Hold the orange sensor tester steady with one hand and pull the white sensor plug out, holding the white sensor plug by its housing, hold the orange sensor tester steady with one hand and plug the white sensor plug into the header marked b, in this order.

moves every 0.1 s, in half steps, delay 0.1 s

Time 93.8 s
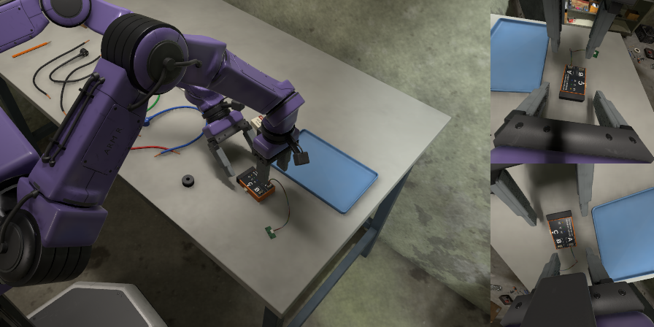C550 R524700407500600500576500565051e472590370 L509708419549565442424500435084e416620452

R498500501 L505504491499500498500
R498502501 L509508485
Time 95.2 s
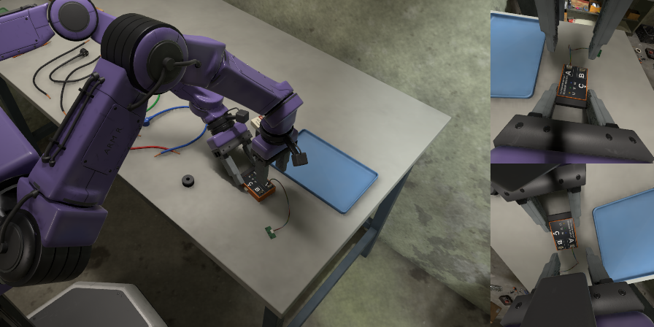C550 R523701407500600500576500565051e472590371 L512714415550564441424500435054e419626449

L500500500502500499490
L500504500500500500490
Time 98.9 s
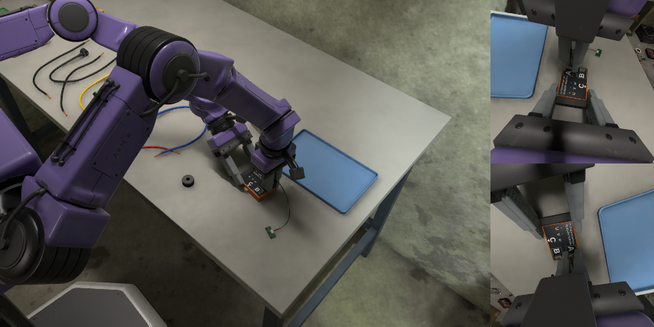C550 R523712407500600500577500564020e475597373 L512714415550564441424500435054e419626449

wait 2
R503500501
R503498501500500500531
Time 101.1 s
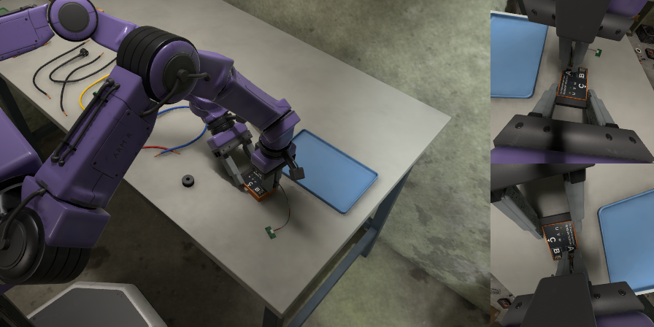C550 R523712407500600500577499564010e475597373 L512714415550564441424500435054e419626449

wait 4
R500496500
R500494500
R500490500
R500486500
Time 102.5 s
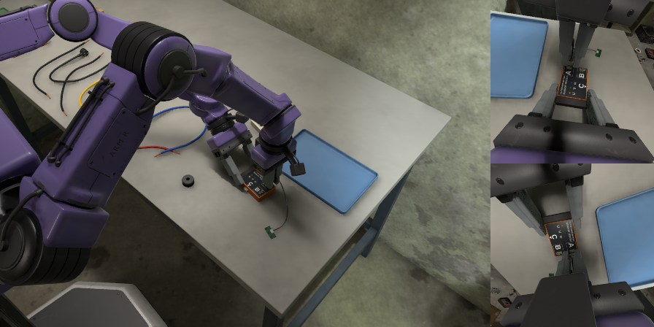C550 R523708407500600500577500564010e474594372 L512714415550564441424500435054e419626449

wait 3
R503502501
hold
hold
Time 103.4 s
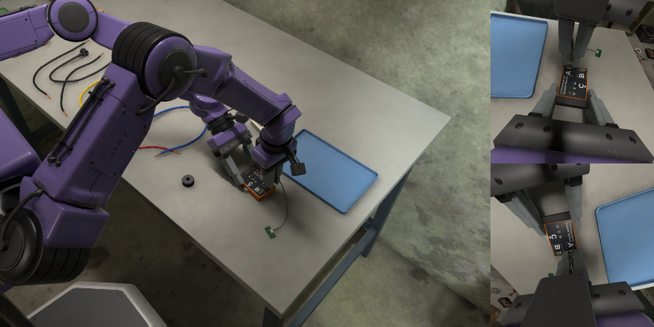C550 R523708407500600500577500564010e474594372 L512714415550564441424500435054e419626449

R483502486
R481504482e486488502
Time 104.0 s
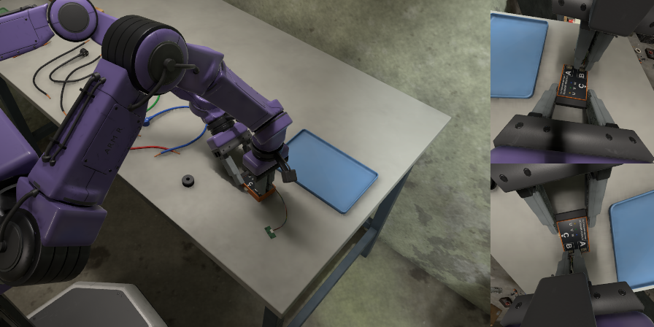C550 R518709403500600500577500564010e472592372 L512714415550564441424500435054e419626449

R497512499
R500508500
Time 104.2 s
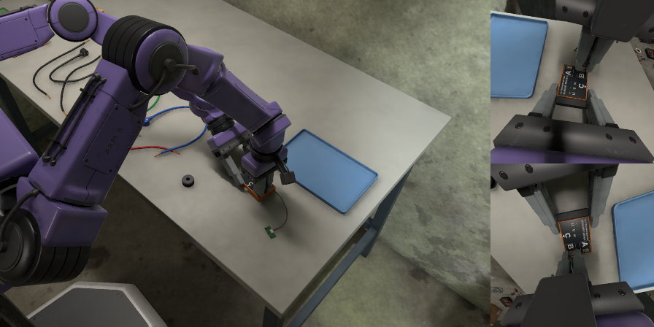C550 R518710402500600500577500564010e472592372 L512714415550564441424500435054e419626449

R501506502
hold
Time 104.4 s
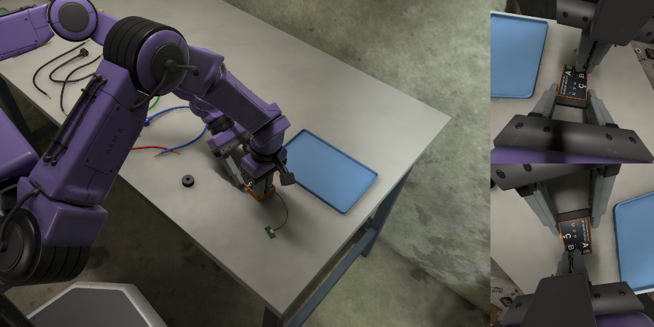C550 R518711403500600500577500564010e472592372 L512714415550564441424500435054e419626449

hold
hold
R502502499
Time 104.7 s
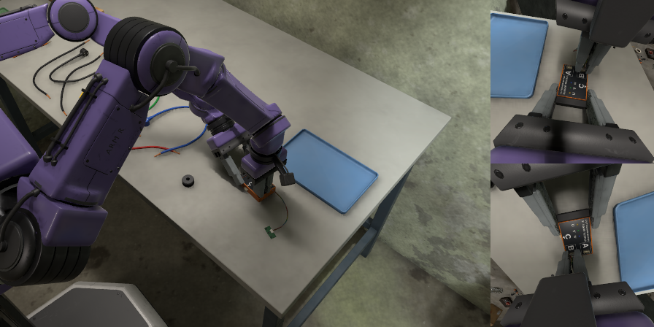C550 R518711403500600500577500564010e472593372 L512714415550564441424500435054e419626449

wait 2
R504500498
R504500500
R503502503
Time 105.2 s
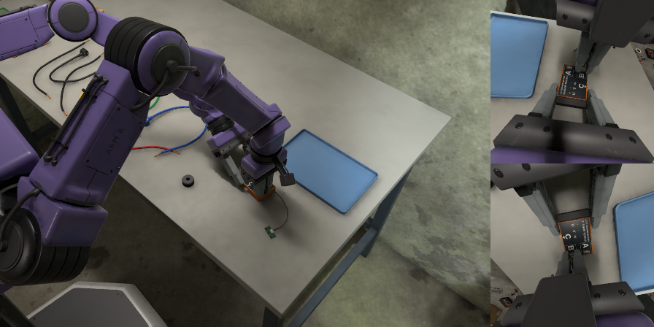C550 R518711403500600500577500564010e472593372 L512714415550564441424500435054e419626449

R502502504
R500502504
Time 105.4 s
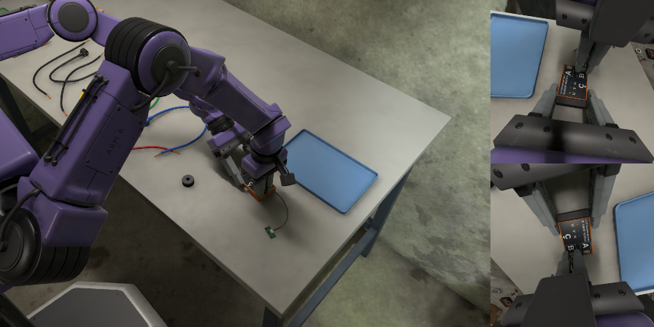C550 R518711403500600500577500564010e473593372 L512714415550564441424500435054e419626449

R498502501
hold
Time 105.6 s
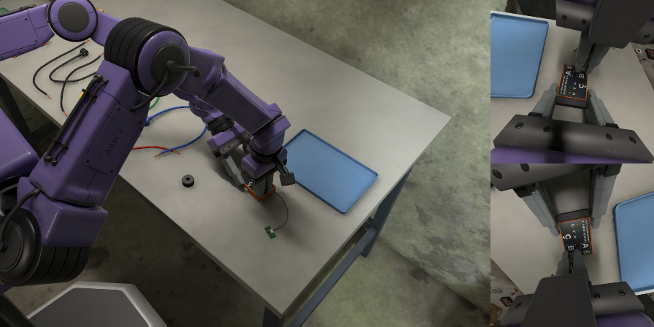C550 R518711403500600499577500564010e472593372 L512714415550564441424500435054e419626449

R499502498
R501502497
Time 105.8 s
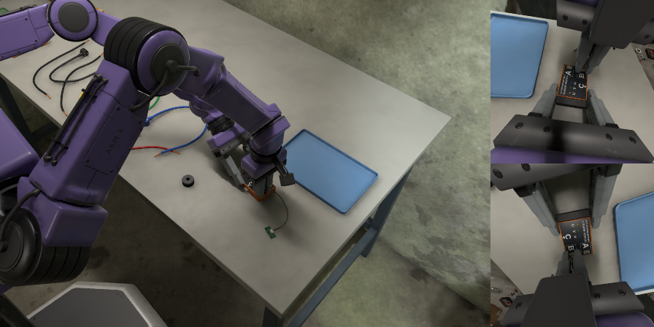C550 R518711403501600500577500564010e472593372 L512714415550564441424500435054e419626449

hold
R504502498
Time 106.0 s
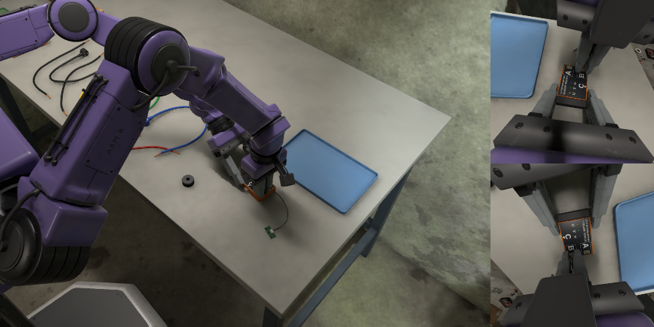C550 R518711403500600500577500564010e472593372 L512714415550564441424500435054e419626449

R503502501
hold
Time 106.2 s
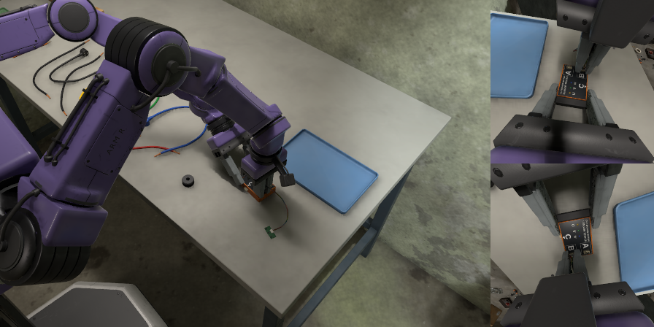C550 R518711403500600500577500564010e473593372 L512714415550564441424500435054e419626449

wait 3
R501504502
R503506501
R503508501
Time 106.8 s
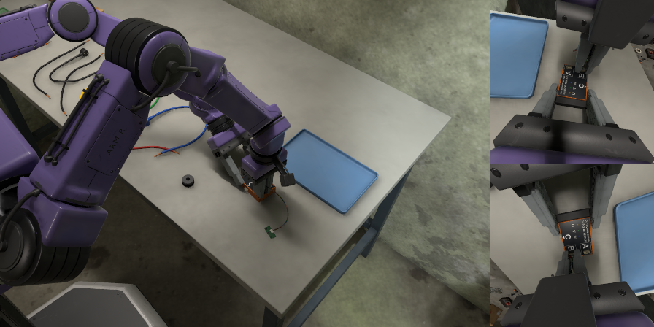C550 R518711403500600500577500564010e473593372 L512714415550564441424500435054e419626449

R502512499
R502514499 L500508500503500501500
R502518499
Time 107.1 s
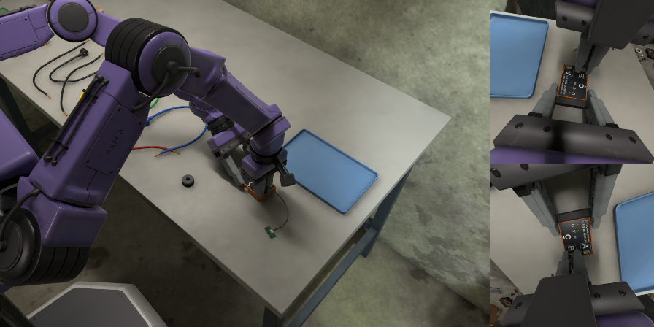C550 R518711403500600500577500564010e473593372 L512714415550564442424500435054e419626449

R502520499
R503522501
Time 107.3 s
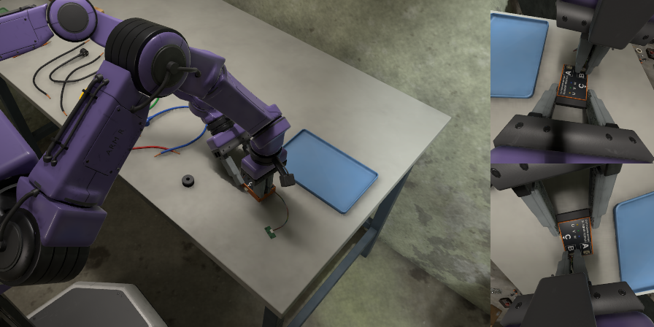C550 R518712403500600500577500564010e473593372 L512714415550564442424500435054e419626449

R503522501
hold
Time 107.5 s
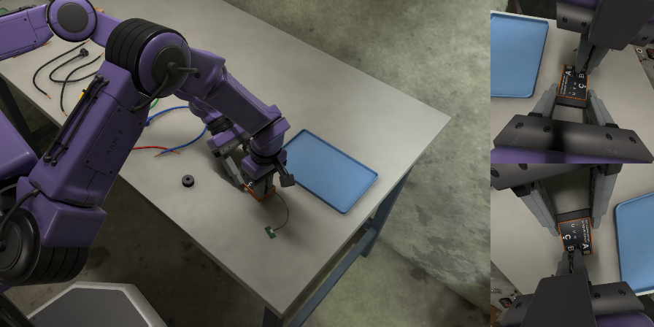C550 R518712403500600500577500564010e473593372 L512714415550564442424500435054e419626449

hold
R503518501 L500508500
R502514499
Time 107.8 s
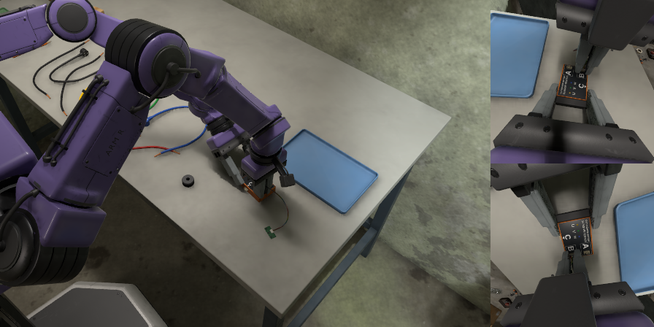C550 R518712403500600500577500564010e473593372 L512714415551564442424500434054e419626449

R502510499
R502508499500500500510
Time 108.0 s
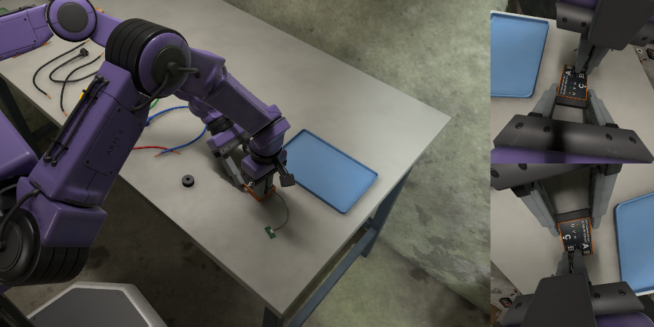C550 R518712403500600500577500564010e473593372 L512714415550564442424500434054e419626449

R503508501500500500509
hold
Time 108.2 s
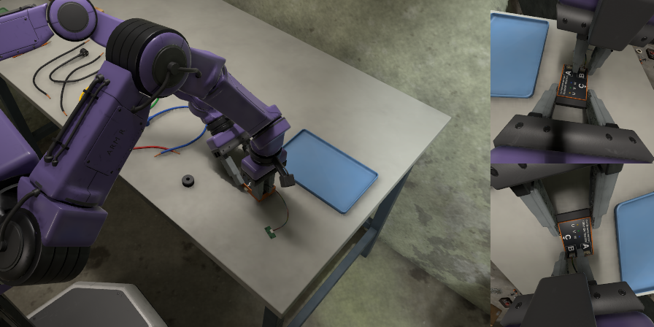C550 R518713402500600500577500564019e473594372 L512714415550564442424500435054e419626449

R501500502
R500498500 L500508500503500501530
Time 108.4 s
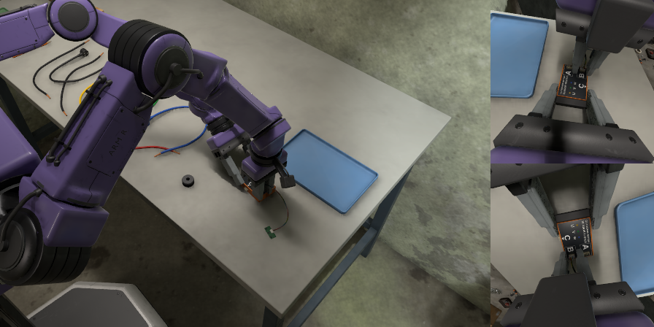C550 R518713403500600500577500564019e473594372 L512714415550564442424500435054e419626449

R500492500 L500504500
R500486500 L500502500
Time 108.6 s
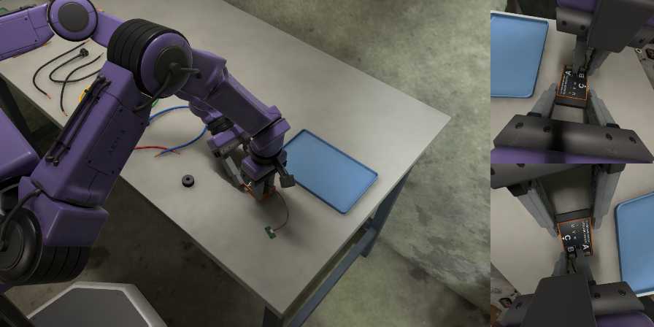C550 R518712403500600500577500564019e473593372 L512714415550564442424500435085e419626449

R500472500 L500494500
R498458501500500500525
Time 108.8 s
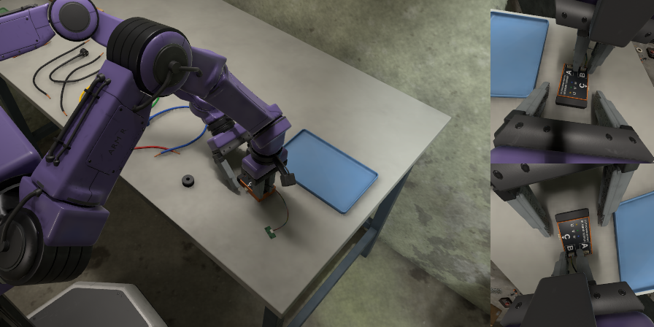C550 R518711403500600500577500564019e473593372 L512714415550565442424500435084e419626449

R497442503 L496492502
R495434504 L494486507
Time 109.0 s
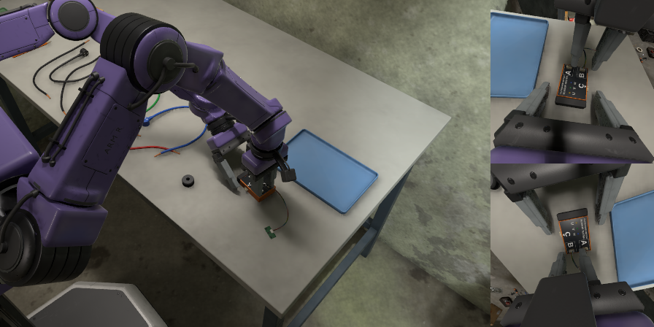C550 R518705403500600500577500564044e470589370 L512713415550565442424500435084e419625449

R495428504 L488468516
R495426504e481460471 L478452525
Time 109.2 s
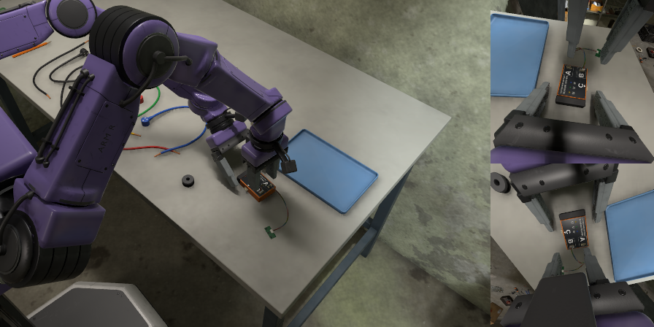C550 R518698403500600500577500564044e468585368 L511711417550565442424500435084e418622450

R495426504 L472438530
R495432504 L471434533
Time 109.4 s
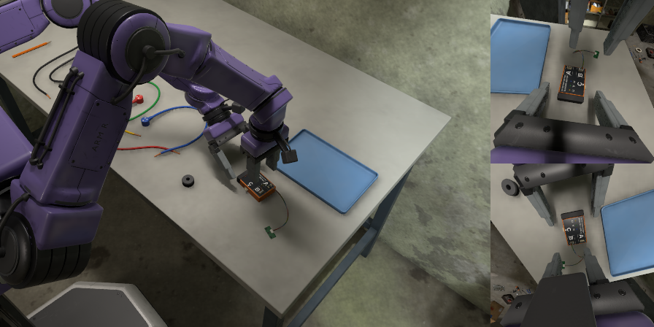C550 R517691404500600500577500564044e466581365 L508705419550565443424501435084e415617452

R497446503 L475442528
R497460503 L483456521
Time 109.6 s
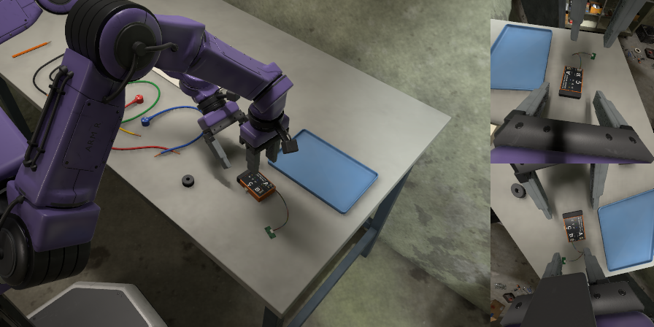C550 R517685404501600500577500564044e464579363 L505699422550565443424501435084e412611454

R499478503 L490476511
hold
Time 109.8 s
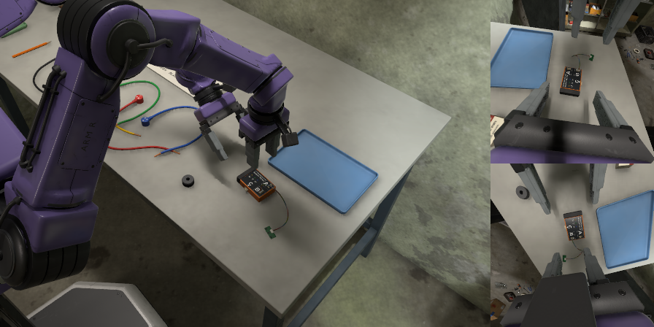C550 R517683404500600500577500564044e464578363 L504697423550565443424501435084e411610455

hold
hold
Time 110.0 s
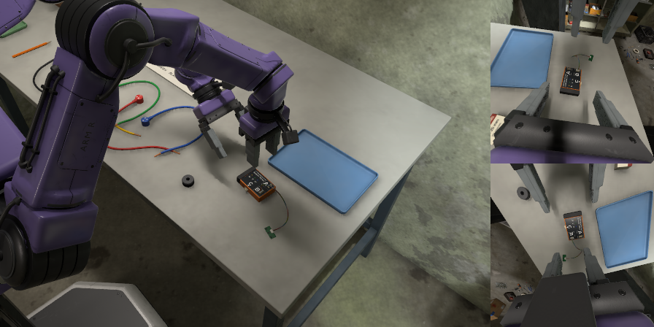C550 R517682405500600500577500564044e463578362 L504696424550565442424501435084e411609455

hold
hold
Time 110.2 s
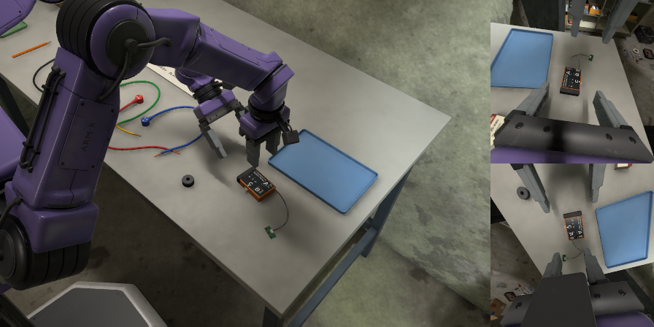C550 R517682405500600500577500564044e463578362 L504696424550565442424500435084e411609455

R499500498
hold
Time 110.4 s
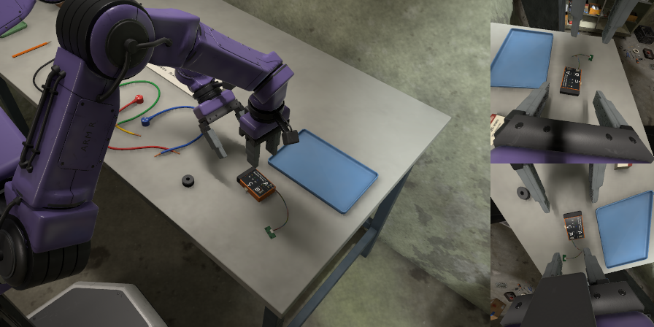C550 R517682404500600500577500564044e463578362 L504696424550565442424500435084e411609455

R499500498
hold
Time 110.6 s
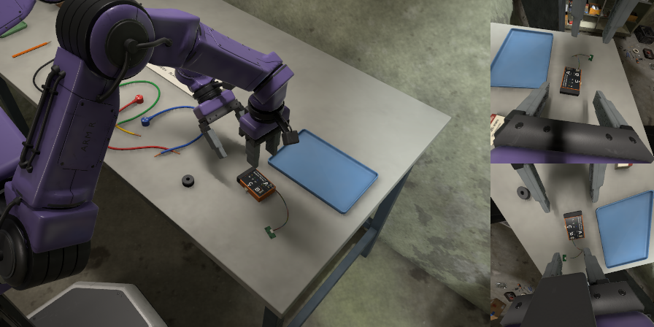C550 R517682404500600500577500564044e463577362 L504696424550565442424500435084e411609455

hold
hold
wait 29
done
